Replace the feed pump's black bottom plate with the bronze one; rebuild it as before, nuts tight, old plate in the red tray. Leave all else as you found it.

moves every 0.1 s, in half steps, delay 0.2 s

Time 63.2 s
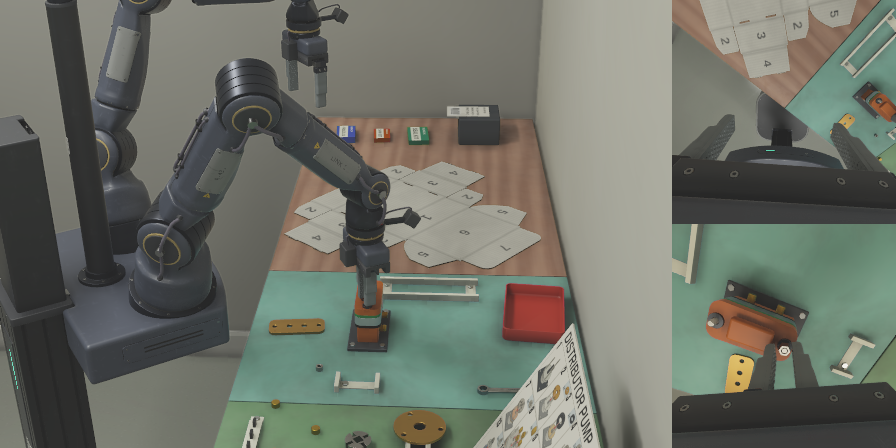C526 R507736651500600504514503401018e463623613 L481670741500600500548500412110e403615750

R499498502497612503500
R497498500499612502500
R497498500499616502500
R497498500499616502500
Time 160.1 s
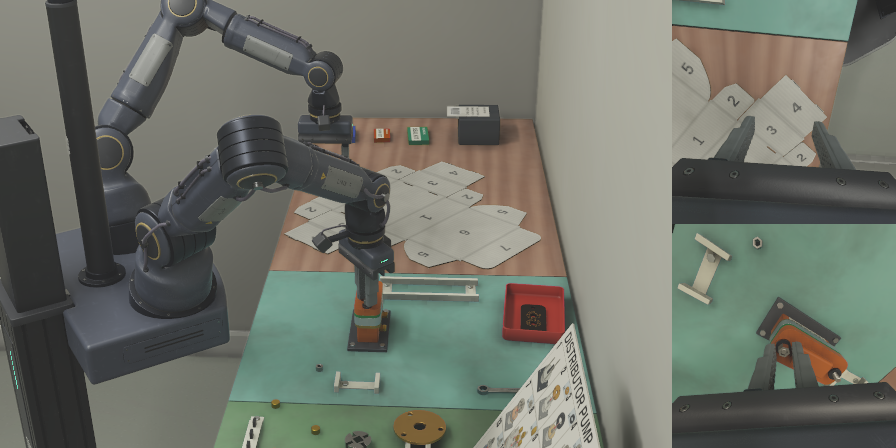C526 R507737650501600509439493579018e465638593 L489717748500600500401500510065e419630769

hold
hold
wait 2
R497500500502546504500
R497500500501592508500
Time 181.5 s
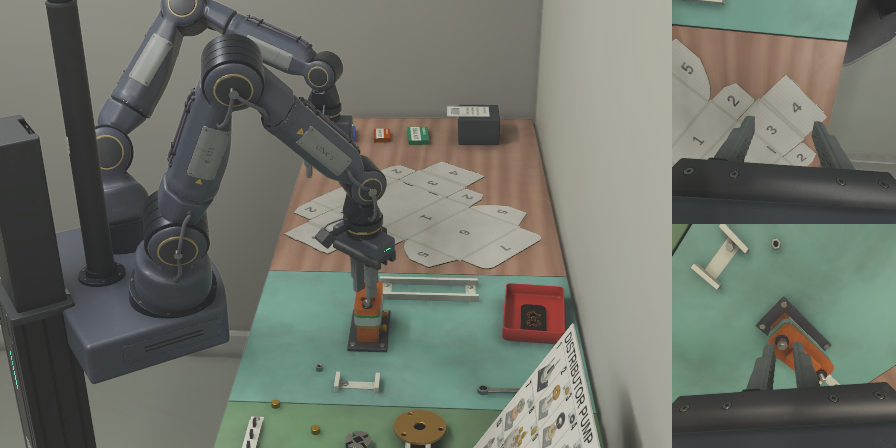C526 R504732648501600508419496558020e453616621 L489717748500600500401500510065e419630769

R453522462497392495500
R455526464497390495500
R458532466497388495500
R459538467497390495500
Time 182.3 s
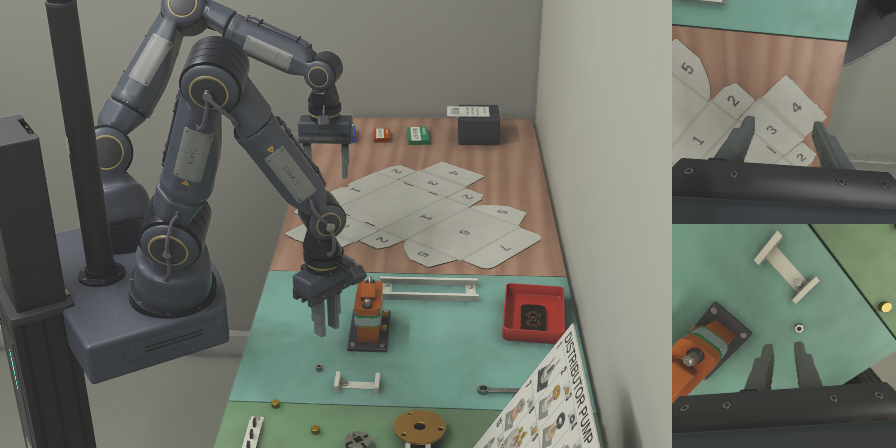C526 R487744633500600503445503417023e453618616 L489718749500600500401500510065e419630769

R491528495497394497500
R494516498497404497500
R497506497497440500500
R500500500499480502500
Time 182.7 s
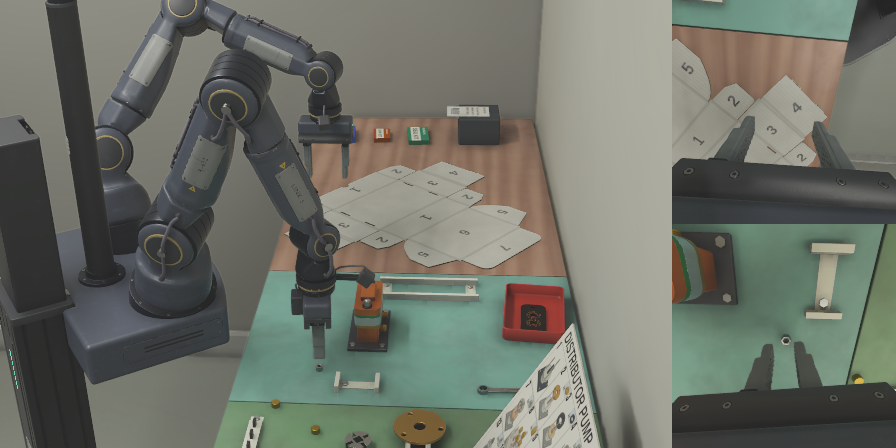C526 R485752631500600501521501402023e459621614 L490717748500600500401500510065e419630769

hold
R497498500
R497500500
R497510500501500498500
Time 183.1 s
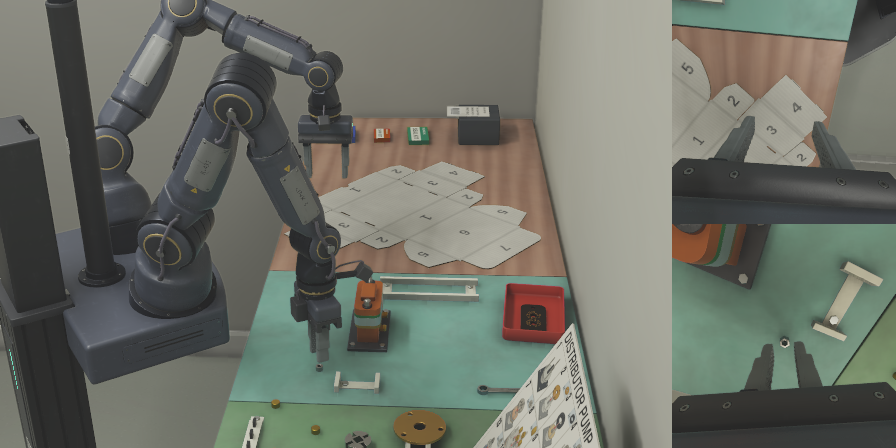C526 R485753631499600500537500407023e460622614 L489717748500600500401500510065e419630769

R496522499501498498500
R496528499
R497524500498498499500
R498514499
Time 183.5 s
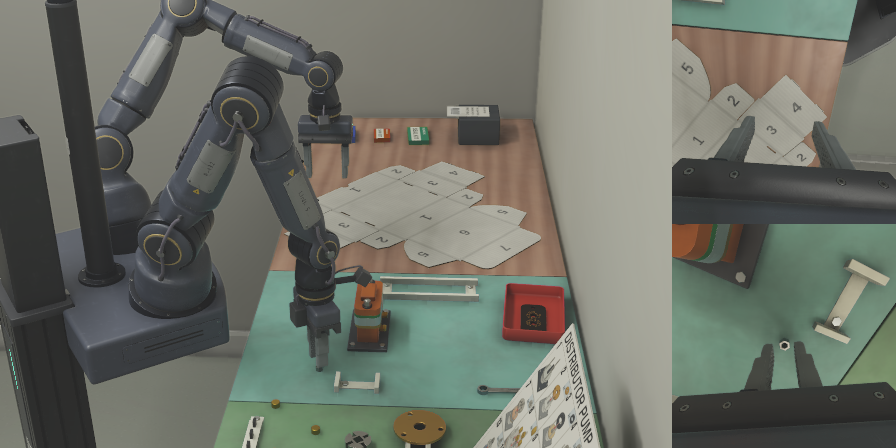C526 R485757631500600501538501408023e464624614 L489717748500600500401500510065e419630769

R497504500500500500500
hold
R497498500500500500477
hold
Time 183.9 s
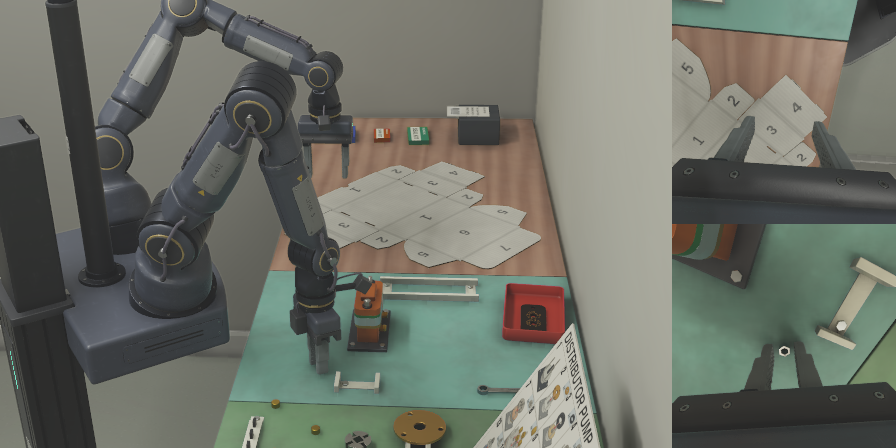C526 R485759631500600500538500408023e467626614 L489717748500600500401500510065e419630769

hold
hold
hold
R500498500
hold
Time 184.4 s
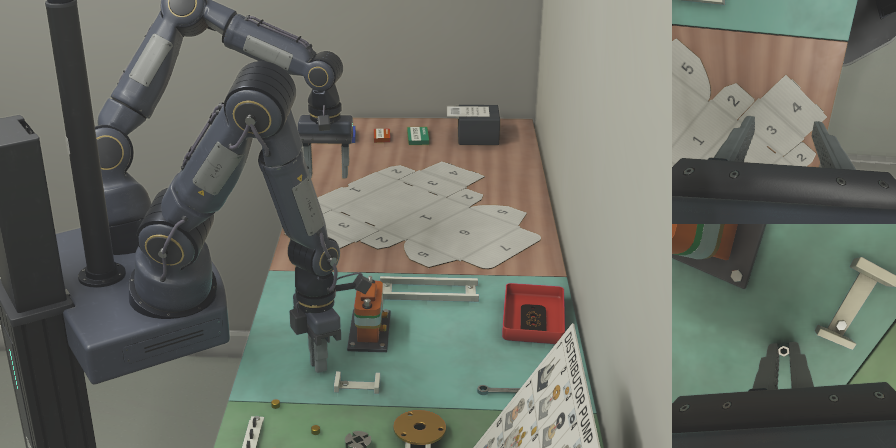C526 R485759631500600500539500408011e467625614 L489717748500600500401500510065e419630769

hold
hold
R497482500
R496464502500496500500
R497448503500468500500
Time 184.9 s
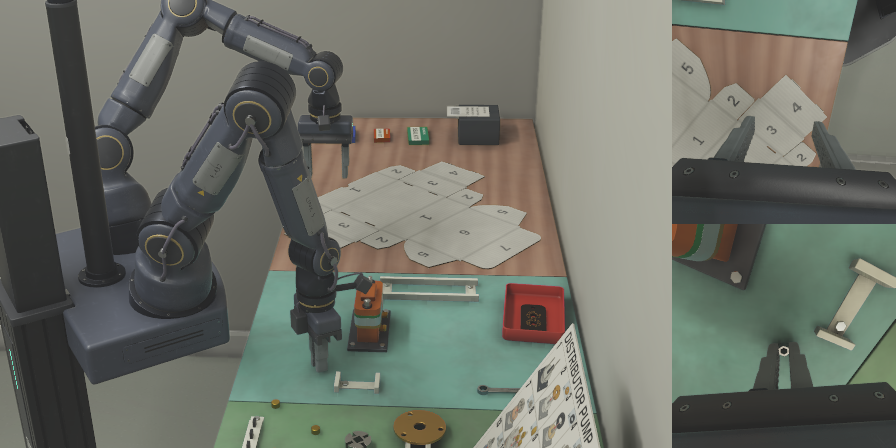C526 R485758631500600500539500408011e465625614 L489717748500600500401500510065e419630769

R502440507500438500500
R509440515500416500500
R514444524500404500500
R518450532500398500500
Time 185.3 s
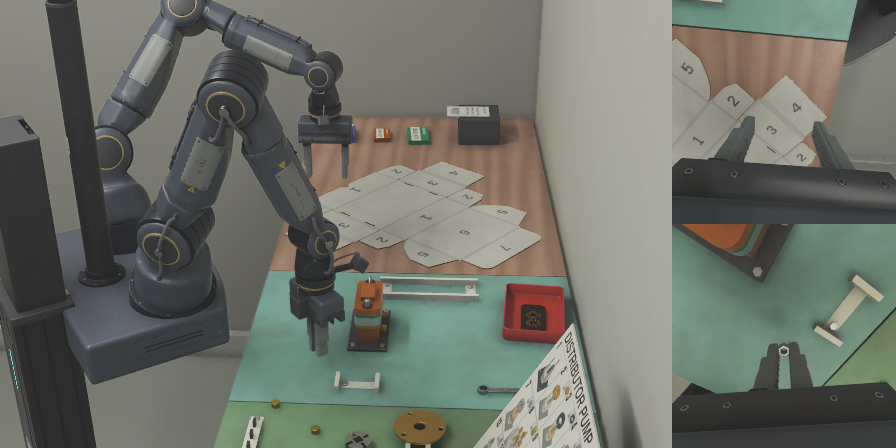C526 R485747632500600500564500423011e452619614 L489717748500600500401500510065e419630769

R521456538500398500500
R525462543500396500500
R526468547500398500500
R528474548502398501500
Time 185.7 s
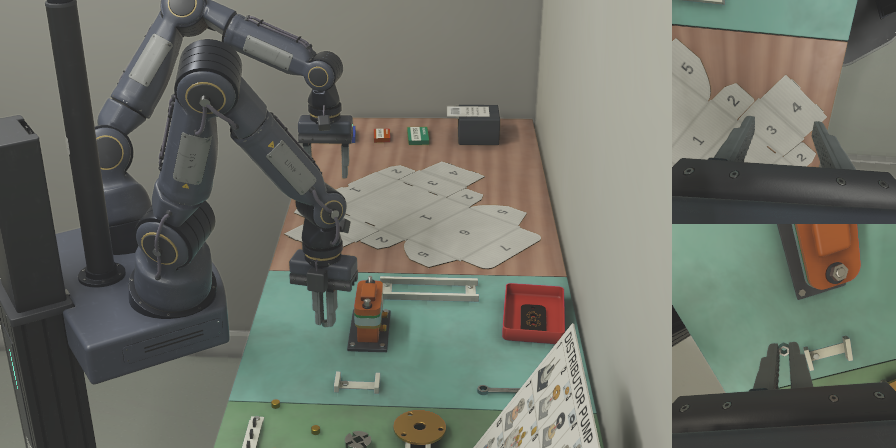C526 R490737639500600500599500488011e448616615 L489717748500600500401500510065e419630769

R530476549502398501500e527514489
R530480552501396498500e536518488
R528484551501398498500
R530488552501400498500
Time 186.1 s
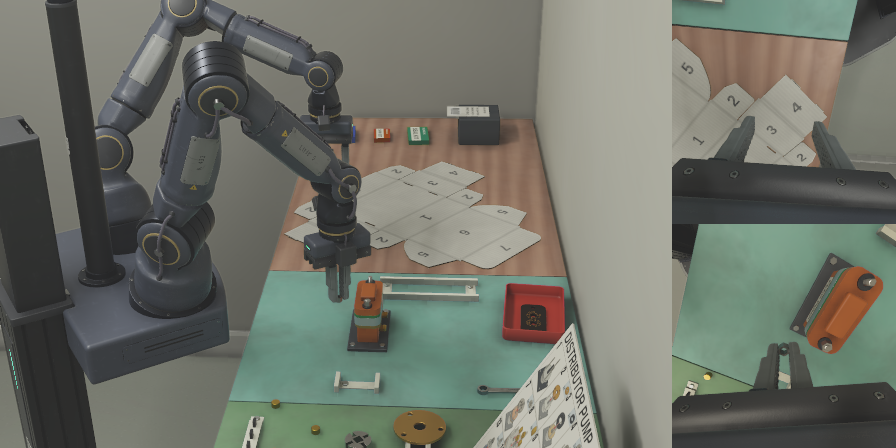C526 R496732649499600500580501559011e453619614 L489718748500600500401500510065e419630769

R530492552500400500500
R531494554500398500500
R531498551500398500500
R528504548501400498500
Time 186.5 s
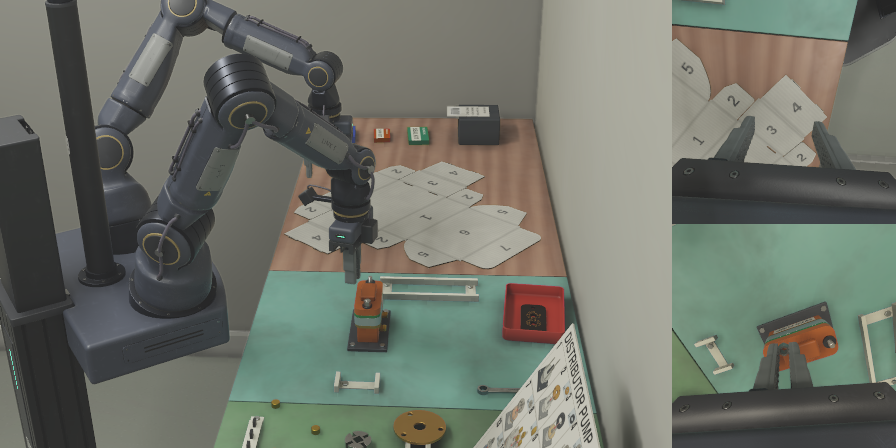C526 R503730661499600500518500598011e464625613 L489717748500600500401500510065e419630769

R525510546501400498500e559546496
R516512531500402500500
R507512513500410500500
R500504503501446498500
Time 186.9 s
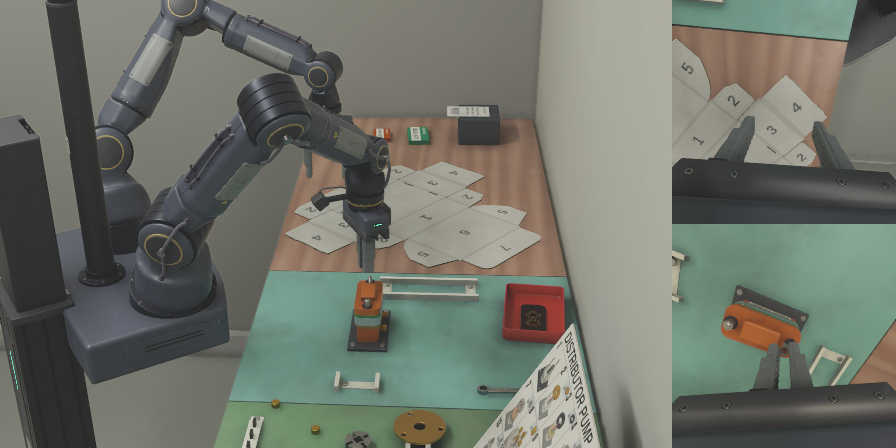C526 R509731671500600500446500584011e476633612 L489718749500600500401500510065e419630769

R497500500
R497498500500498500500
hold
R497500500
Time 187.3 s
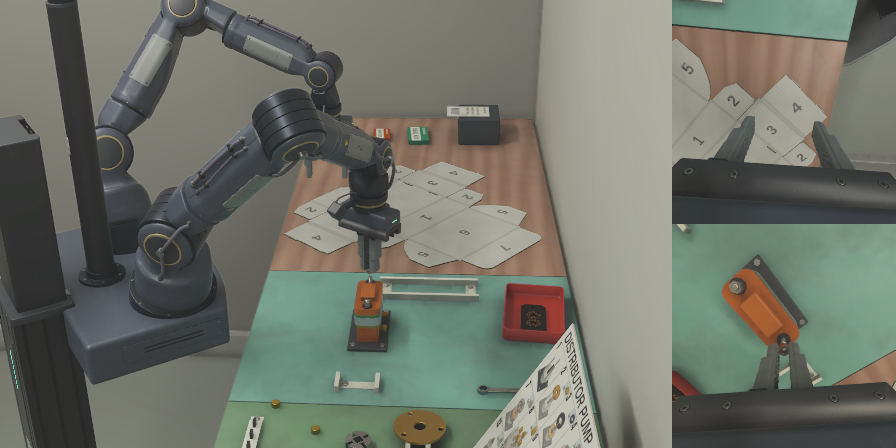C526 R509732672500600500422500562011e477635611 L489717748500600500401500510065e419630769

R497508500
R497516500
R499518502
R499514502
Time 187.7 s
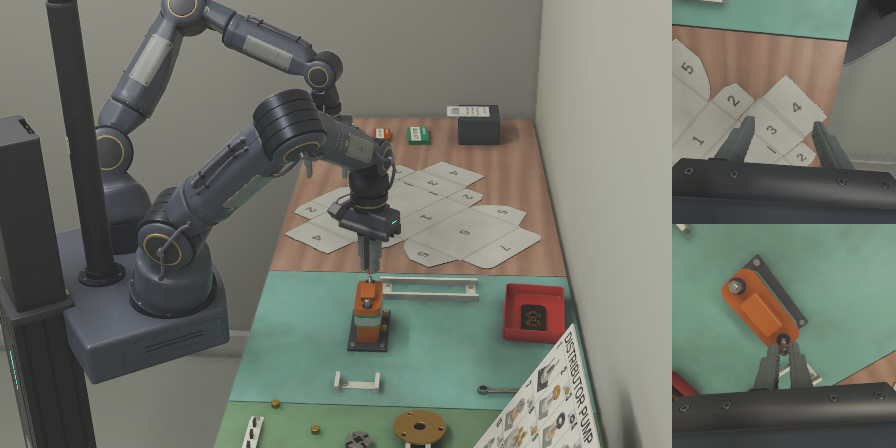C526 R509734672500600500422500562011e479636612 L489717748500600500401500510065e419630769

R497508500
R497502500
hold
hold
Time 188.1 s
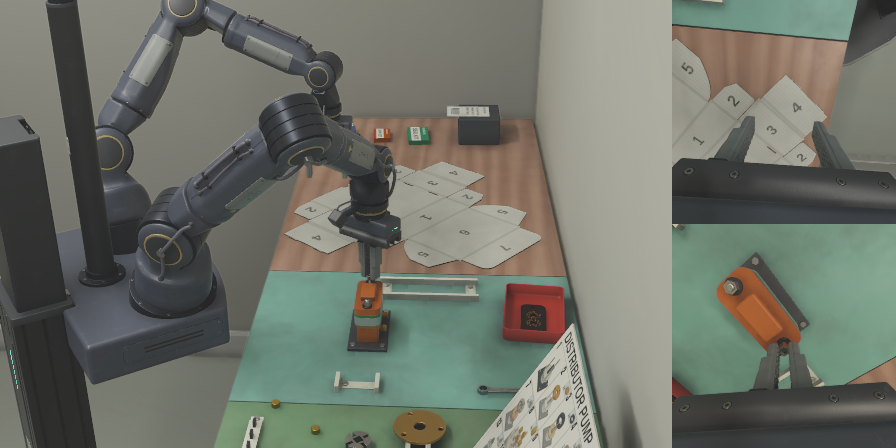C526 R510736672500600500422500562011e480637612 L489717748500600500401500510065e419630769

R497502500500546500500
R497502500500592500500
R497502500500612500500
R497502500500614500500
R497502500500614500500e495486516
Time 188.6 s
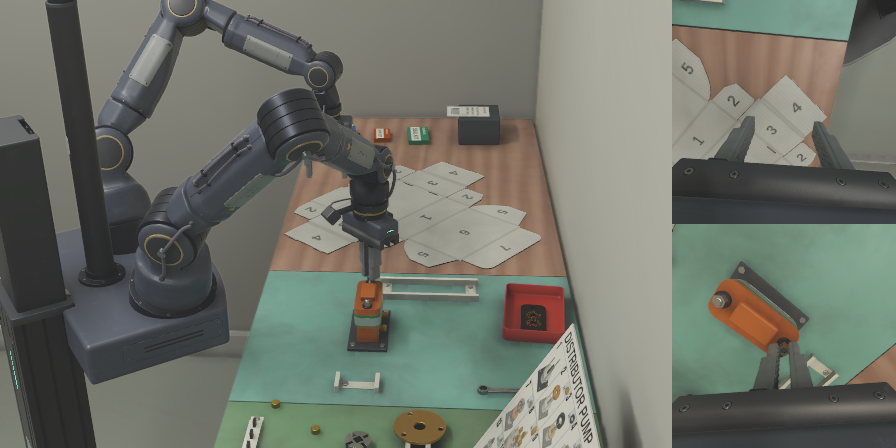C526 R510736672500600500455500589011e478634615 L489717748500600500401500510065e419630769

R497502500500616500500
R497502500500618500500
R496502499500614500500
R496502499500616500500
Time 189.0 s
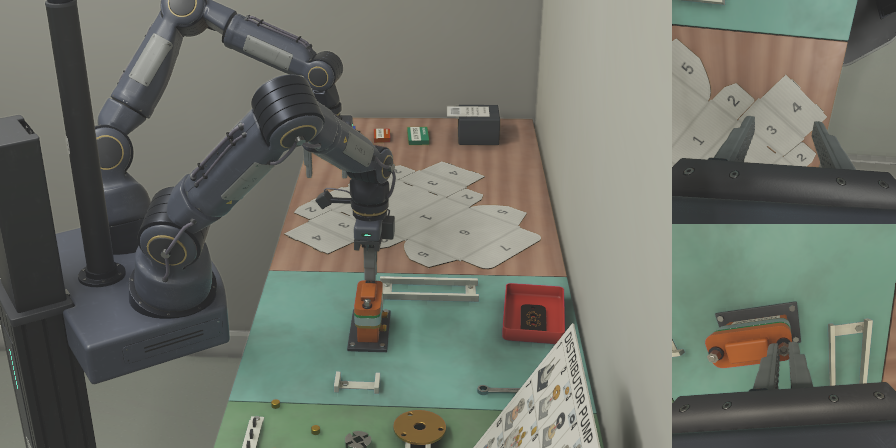C526 R510736672500600500535500594011e476630619 L489717748500600500401500510065e419630769

R496502499500614500500
R496502499500616500500
R497502500500616500500
R496502502500616500500
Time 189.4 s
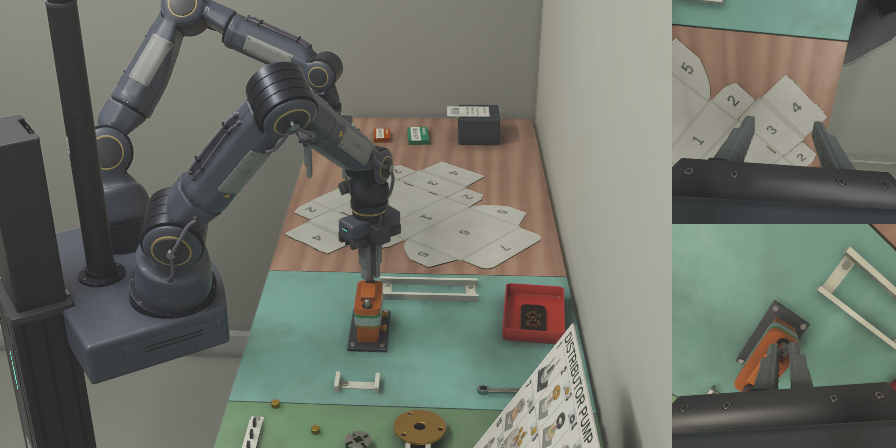C526 R510736672500600500593500537011e474627623 L489718748500600500401500510065e419630769

R496502502500614500500e497494516
R496502502500616500500
R496502502500616500500
R496502502500616500500
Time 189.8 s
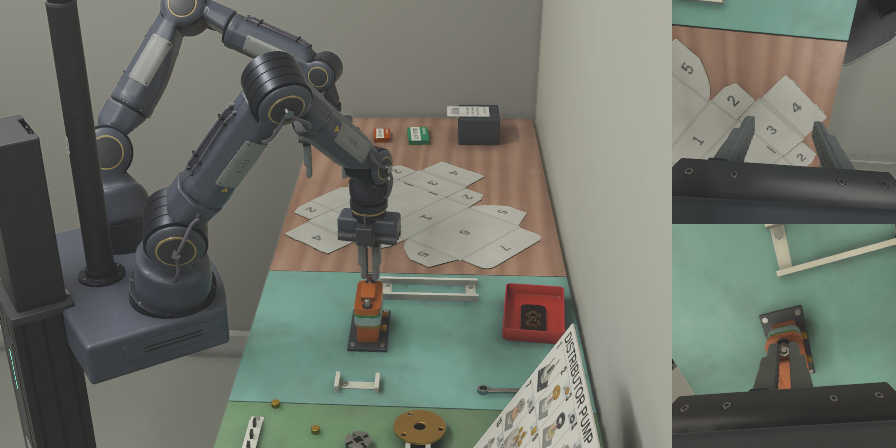C526 R509736672500600500589500455011e472625627 L489718748500600500401500510065e419630769

R496502502500616500500
R496502502500616500500
R496502502500616500500
R496502502500616500500
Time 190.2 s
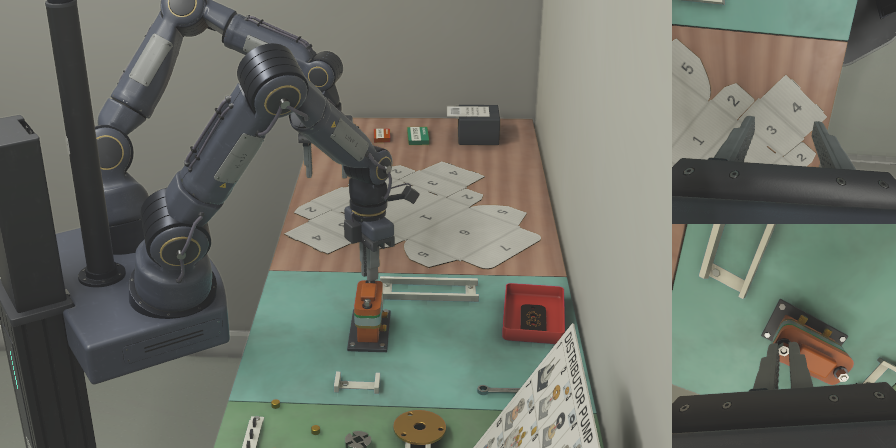C526 R509736672500600500526500403011e470623631 L489717748500600500401500510065e419630769

R496502502500616500500
R496502502500614500500
R497502500500614500500e498496519
R497502500500618500500
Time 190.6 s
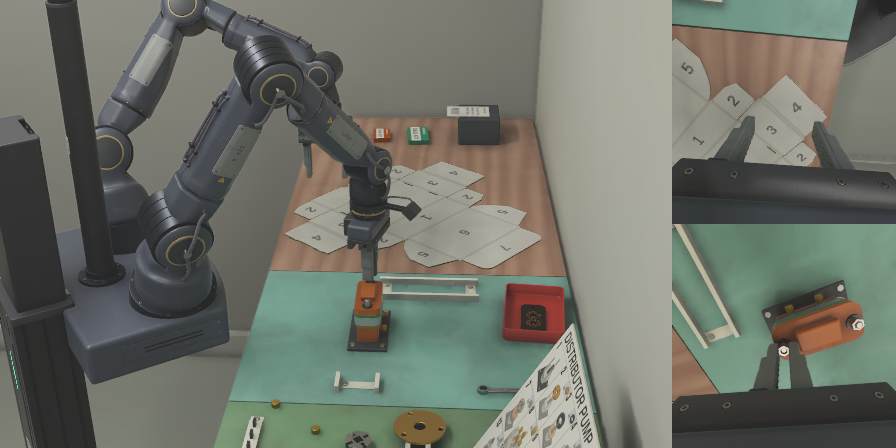C526 R509736672500600500446500416011e468621636 L489717748500600500401500510065e419630769

R497502500500616500500
R497502500500616500500
R497502500500616500500
R497502500500616500500
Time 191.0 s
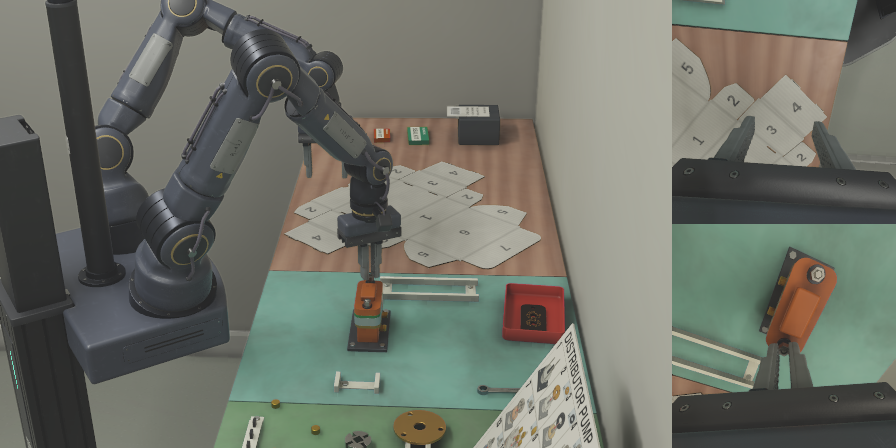C526 R509736672500600500401500484011e467620641 L489717749500600500401500510065e419630769

R497502500500608500510
R497500500500568500507
R497498500500526500500
hold
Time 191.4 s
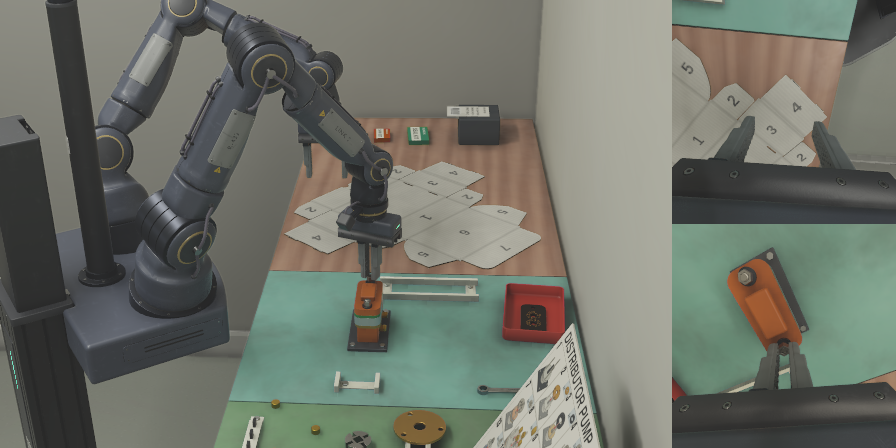C526 R510736672500600500418500558011e465619646 L489717749500600500401500510065e419630769

hold
hold
hold
hold
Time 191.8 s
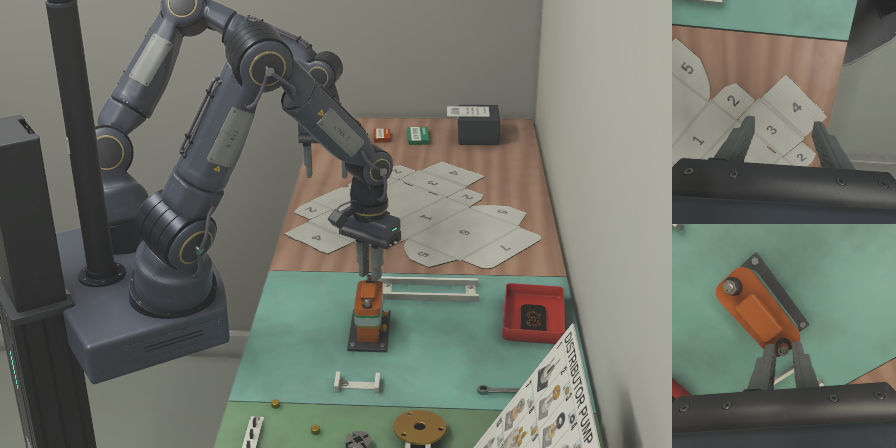C526 R510736672500600500421500562018e465618646 L489717749500600500401500510065e419630769

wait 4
R498500499500454500500e510504485
R498500499500408500500
R498498499500388500500
R497498500500386500500
R497498500500386500500
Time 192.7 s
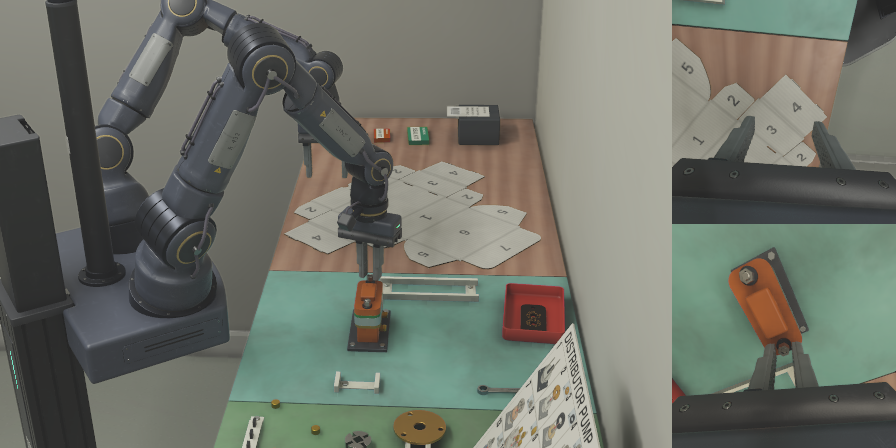C526 R510736672500600500403500524018e467619642 L489717748500600500401500510065e419630769

R498498499500386500500
R498498499500386500500
R498500499500386500500
R497500500500386500500
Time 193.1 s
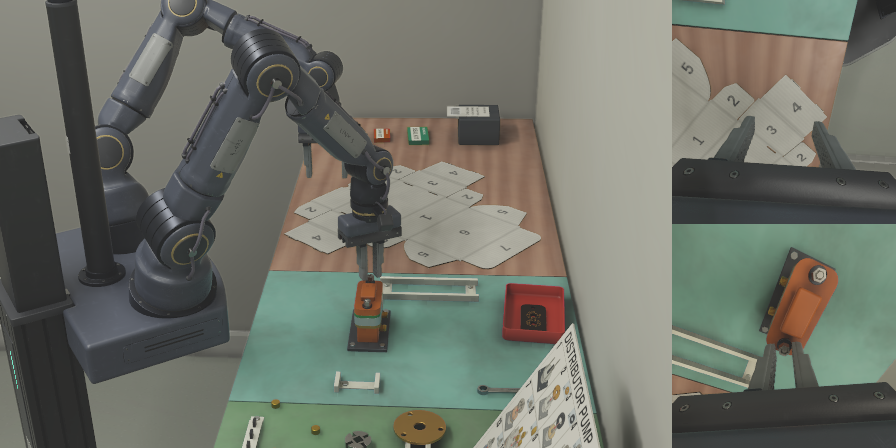C526 R510736672500600500417500444018e468620637 L489717749500600500401500510065e419630769

R497498500500386500500e511512473
R497498500500386500500
R498498499500384500500
R497498500500384500500
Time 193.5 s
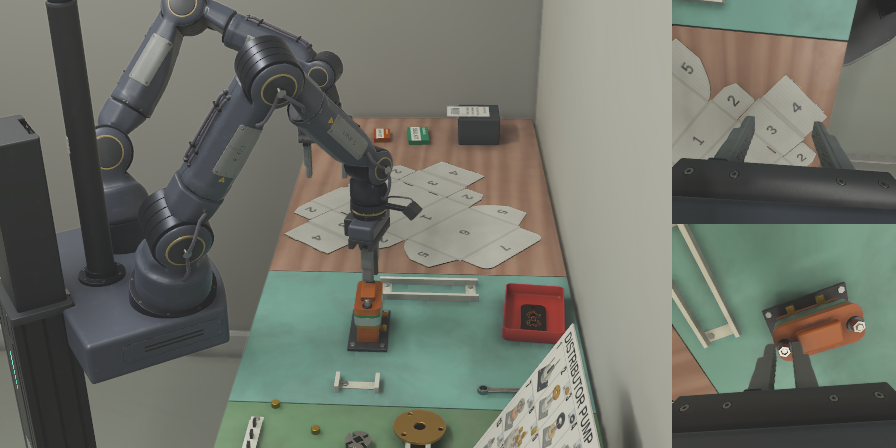C526 R510736672500600500486500401018e470622632 L489718749500600500401500510065e419630769

R497498500500386500500
R497500500500386500500
R498500499500386500500
R497498500500386500500
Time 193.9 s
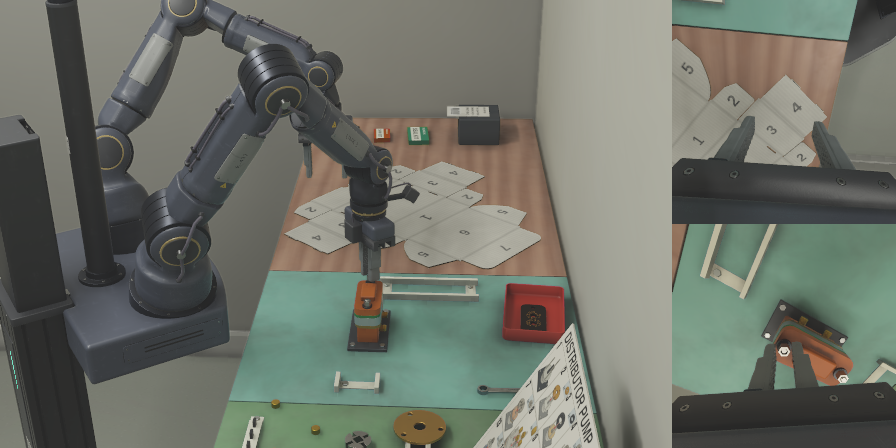C526 R509736672500600500565500424018e472624628 L489717748500600500401500510065e419630769

R499498502500384500500
R499498502500386500500
R498498499500388500500e513516477
R497498500500388500500
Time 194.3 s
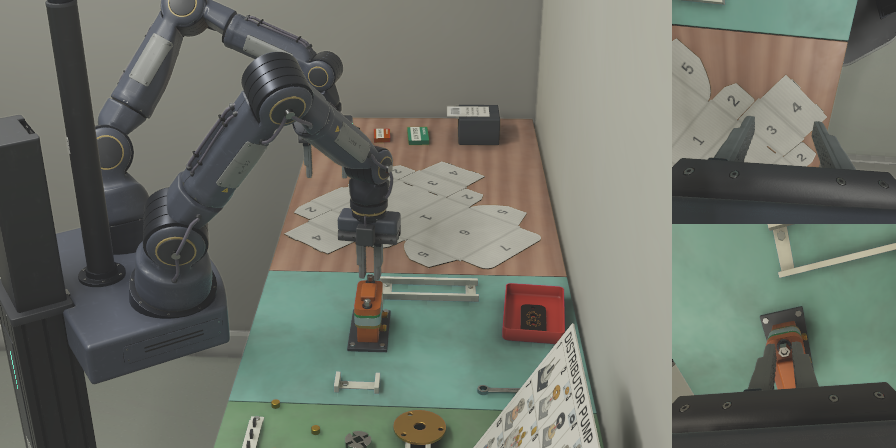C526 R510736672500600500600500498018e474626624 L489717748500600500401500510065e419630769

R497500500500386500500
R497500500501384498500
R498498499500388500500
R496498499500386500500
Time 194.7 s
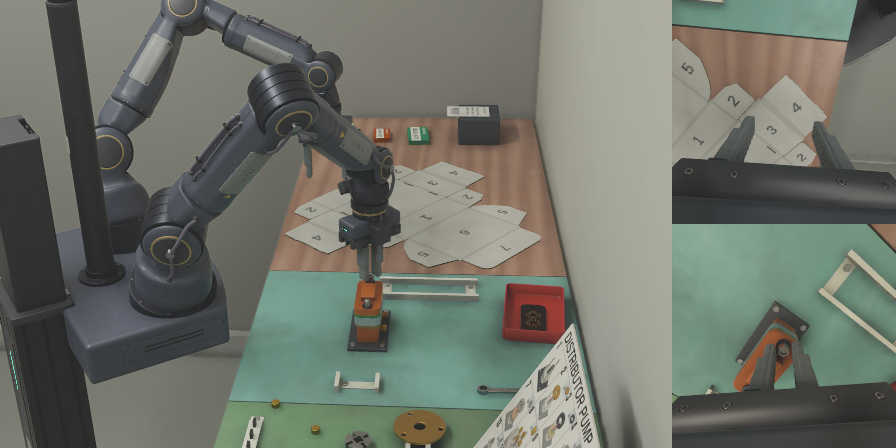C526 R510736672500600500569500572018e476629620 L489717748500600500401500510065e419630769

R497498500500384500500
R497498500500388500500e512522476
R499498502500388500500
R498500499500384500500
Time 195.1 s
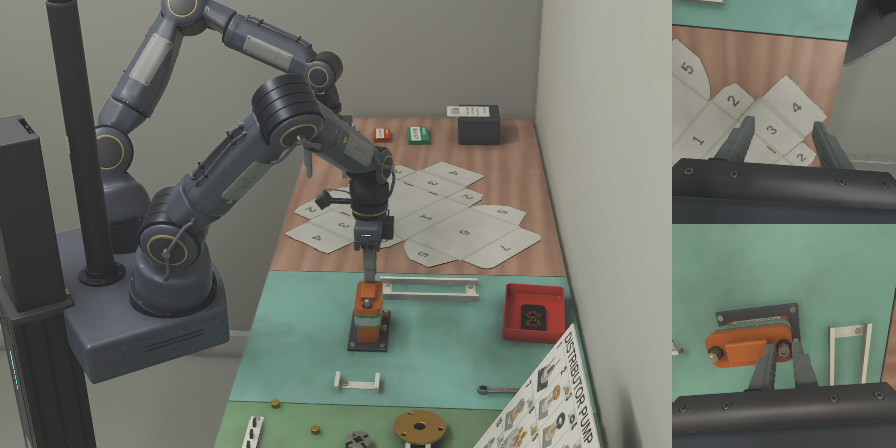C526 R509736672500600500493500600018e478633615 L489717748500600500401500510065e419630769

R498498499501394498500
R497498500500432500500
R497498500
R497500500500496500500
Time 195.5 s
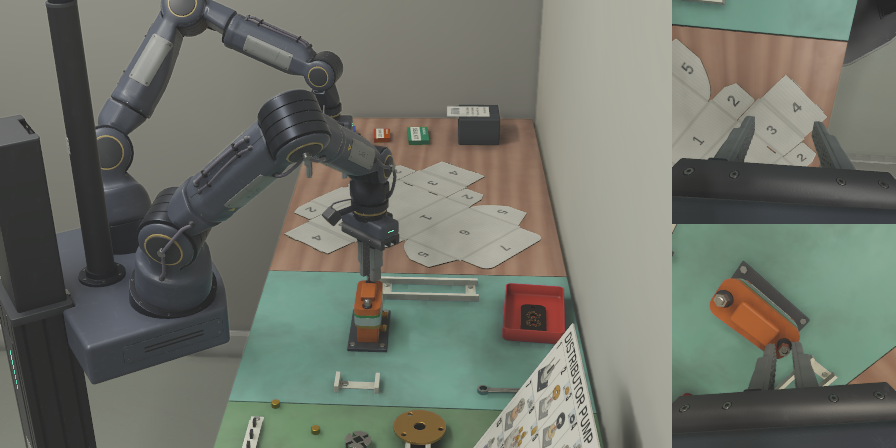C526 R510736672500600500424500565018e479637612 L489717748500600500401500510065e419630769

R497500500500500500482
R497498500
hold
hold
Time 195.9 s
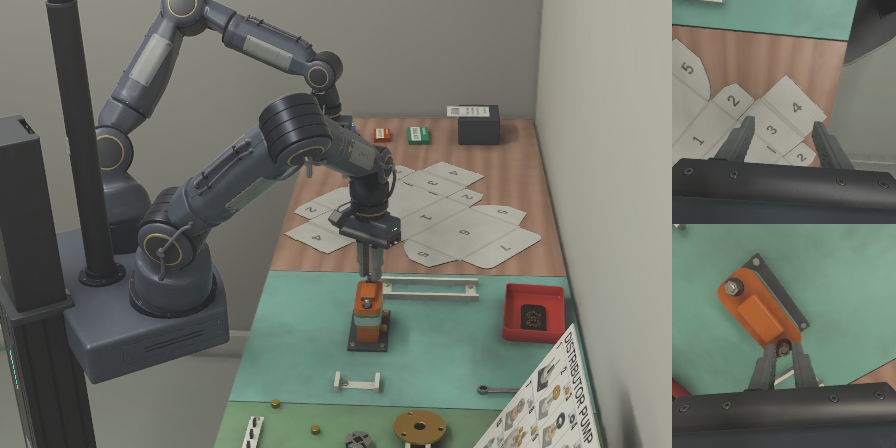C526 R510736672500600500421500562018e480637612 L489717748500600500401500510065e419630769

hold
hold
hold
hold
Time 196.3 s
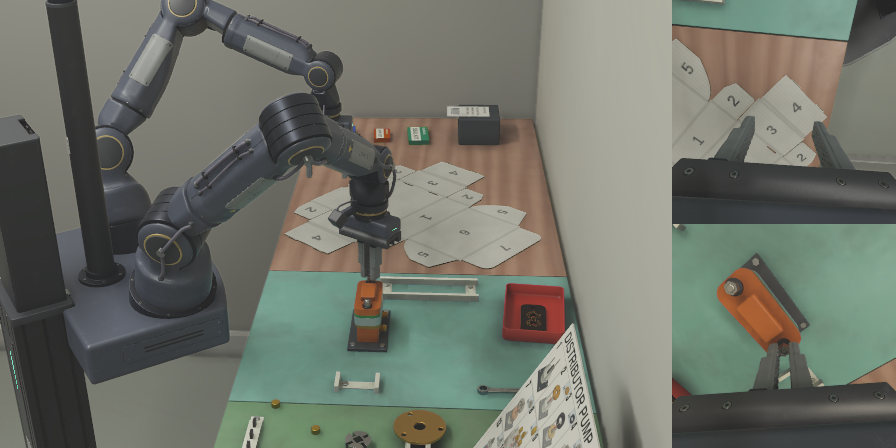C526 R509736672500600500422500562011e480637612 L489717748500600500401500510065e419630769

R497498500500546500500
R497498500501594498500
R497498500501614498500
R497498500500612500500e495486516
R497498500500614500500
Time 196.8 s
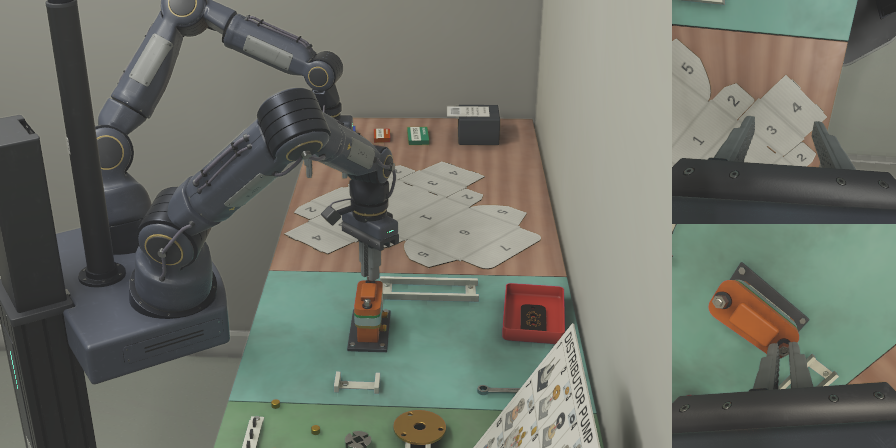C526 R509736672500600500455500589011e478634615 L489717748500600500401500510065e419630769

R497498500500614500500
R497498500500614500500
R497498500500614500500
R497498500500614500500
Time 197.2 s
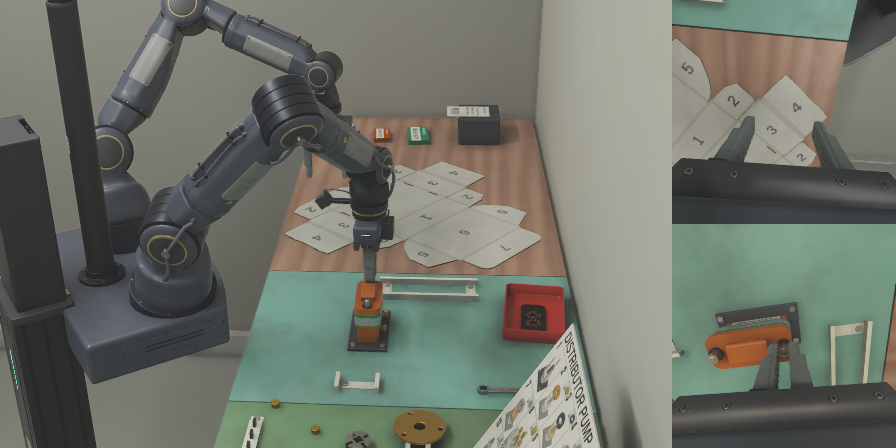C526 R509736672500600500536500593011e476630619 L489717748500600500401500510065e419630769

R497498500500616500500
R497498500500616500500
R497498500500616500500
R497498500500612500500e496494515
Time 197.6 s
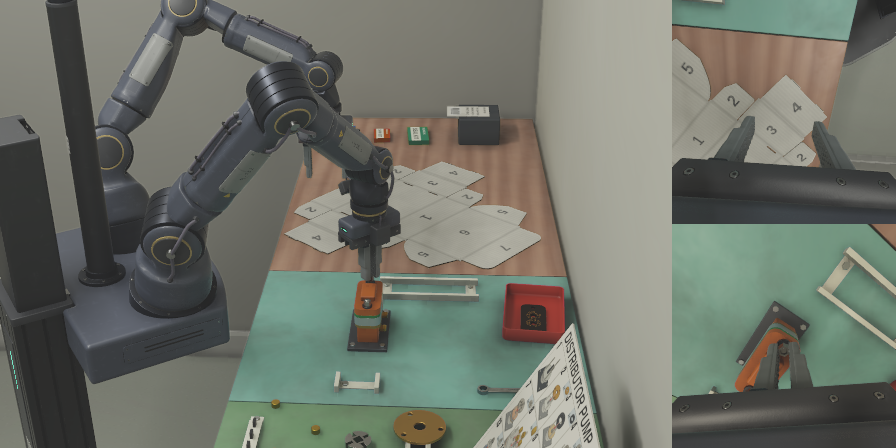C526 R509736672500600500594500535011e474627623 L489717748500600500401500510065e419630769

R497498500500614500500
R497498500500614500500
R497498500500614500500
R497498500500612500500
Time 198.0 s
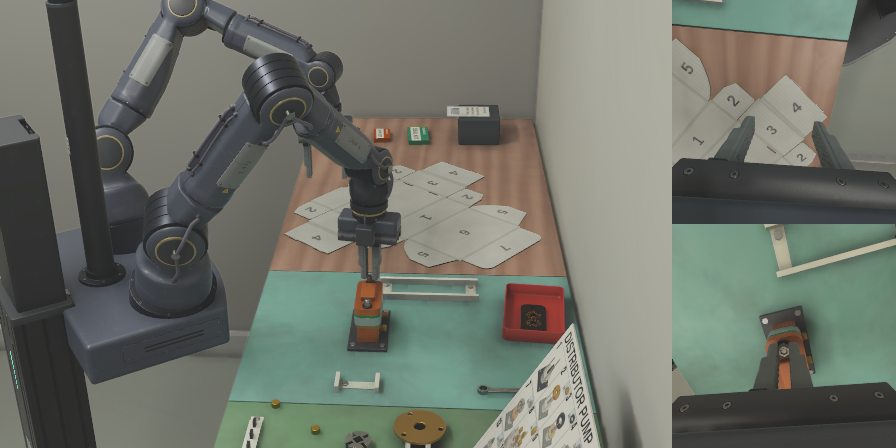C526 R509736672500600500589500454011e472625627 L489717748500600500401500510065e419630769

R497498500500612500500
R497498500500612500500
R497498500500614500500
R497498500500616500500
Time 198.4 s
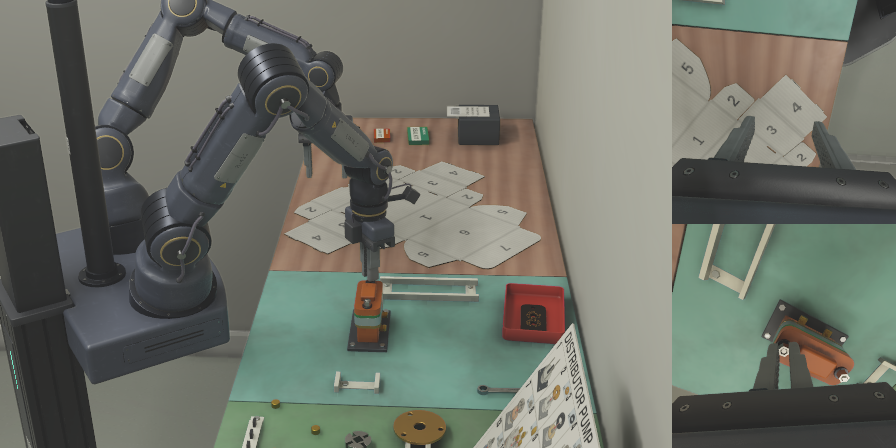C526 R509736672500600500526500403011e470623631 L489717748500600500401500510065e419630769

R497498500500616500500
R497498500500614500500e497496516
R497498500500614500500
R497498500500612500500
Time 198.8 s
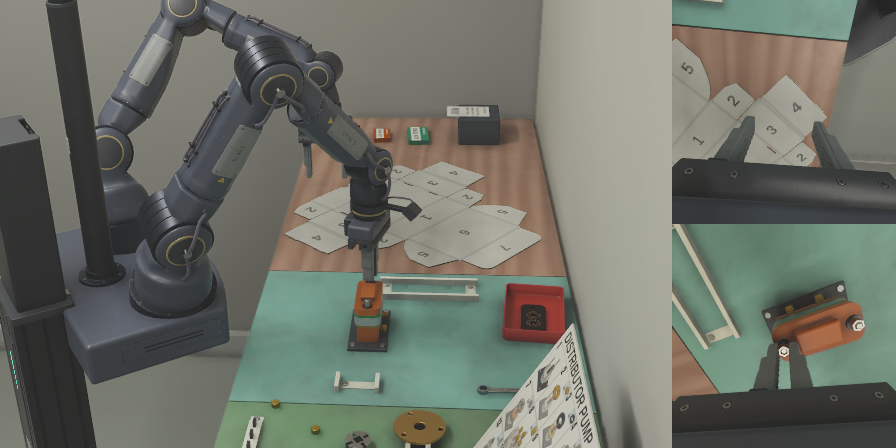C526 R509736672500600500445500417011e469621636 L489717748500600500401500510065e419630769

R497498500500612500500
R497498500500612500500
R497498500500612500500
R497498500500612500500
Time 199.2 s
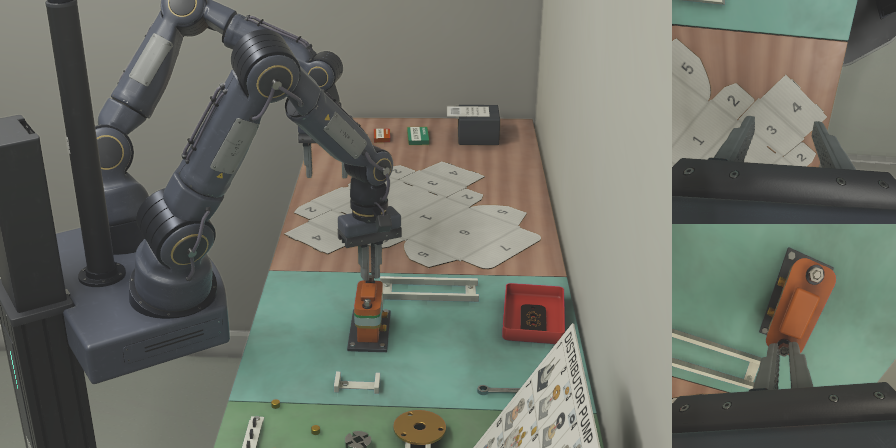C526 R509736672500600500401500485011e467620640 L489717748500600500401500510065e419630769

R497498500500608500510
R497498500500570500507
hold
hold
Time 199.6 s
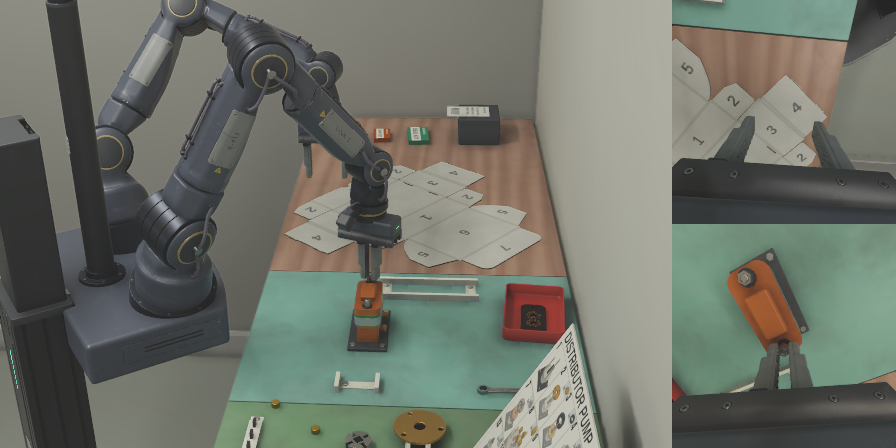C526 R509737672500600500419500559011e465618645 L489717748500600500401500510065e419630769

hold
R498498499
hold
hold
hold
